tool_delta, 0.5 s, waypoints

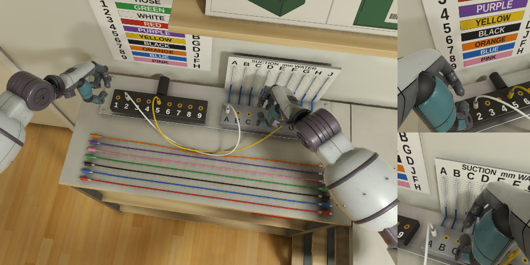R 177 950 420, -45 89 7, 15 0 99, 3, tips 24 41 133, 27 75 135, 9 54 92. L -294 950 489, 44 89 -7, -14 -1 -99, 3, tips 24 -42 133, 27 -75 136, 8 -54 93. Base. Camera 1094, -1 94 35, 100 1 0

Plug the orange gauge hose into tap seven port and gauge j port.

R347431430500441500501t500501500i500500500m500500500 L471573494499442500501t500501500i500500500m500500500 B500500500
